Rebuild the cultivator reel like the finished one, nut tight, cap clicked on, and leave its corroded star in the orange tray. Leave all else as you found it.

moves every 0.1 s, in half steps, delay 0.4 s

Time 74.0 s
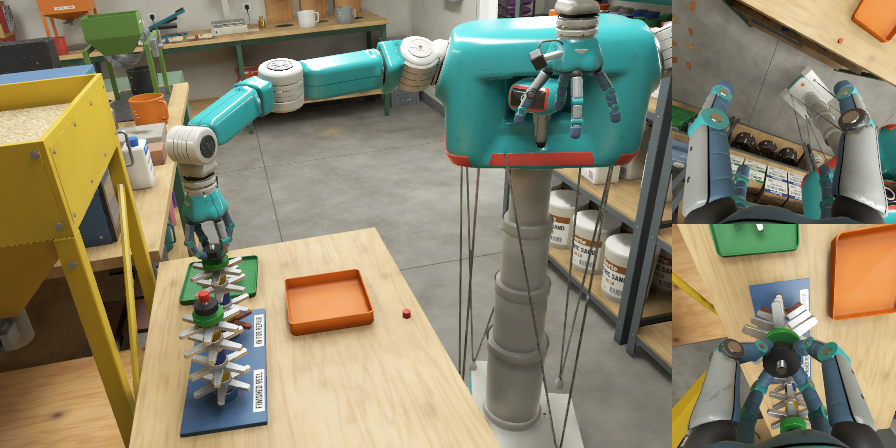C527 R430630491501600500571500430031t500475623i521500623m500520623r476500622e465566554 L587569474499600500402499518126t500573623i573500623m500427623r427500623e657532484

R491490501498404501500
R492490499497418502500
R493490500497438502500
R494492499498466501500
R494494499498488501500
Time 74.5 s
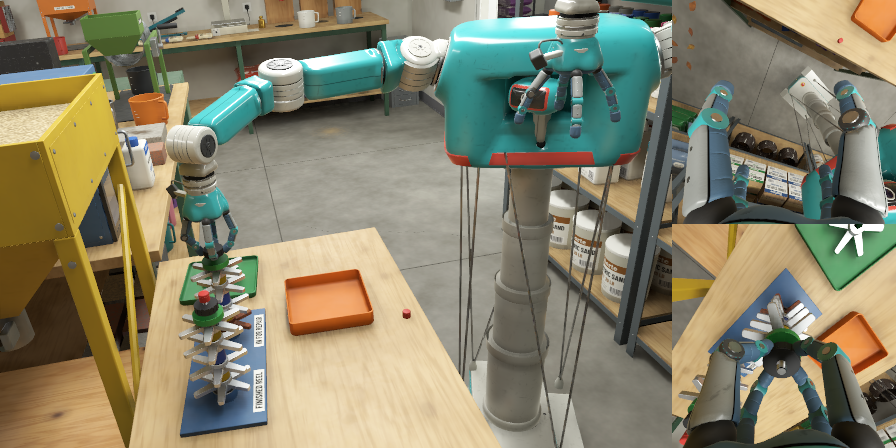C527 R430630492501600501597499525031t500476623i521500623m500520623r476500622e465566554 L587569474499600500402499518126t500573623i573500623m500427623r427500623e657532484

hold
hold
R494478499i474501485m501476487r521501490
R494462499
R494454499i474501485m501476487r521501490
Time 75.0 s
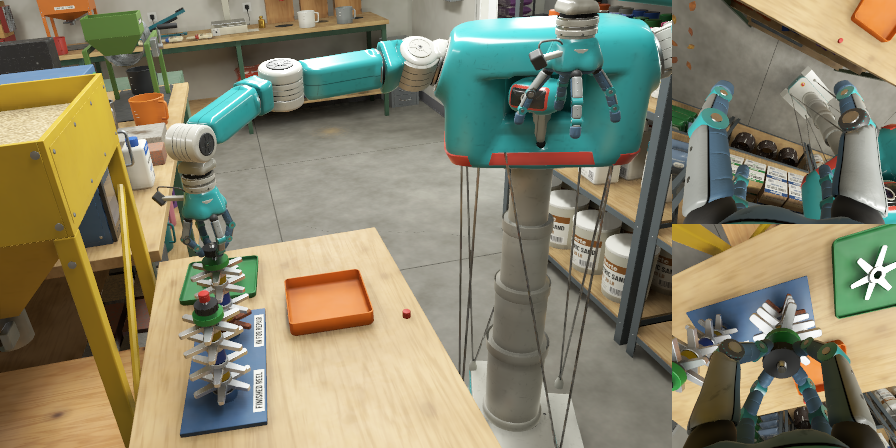C527 R430629492501600500580499560031t500476623i520500623m500520623r476500622e465566554 L587569474499600500402499518126t500573623i573500623m500427623r427500623e657532484

R494458499i474501485m501477487r521501490
R494472499i474501485m501477487r521501490
Ri474501485m501477488r521501490
Ri474501485m501477488r521501490
Ri474501485m501477488r521502490
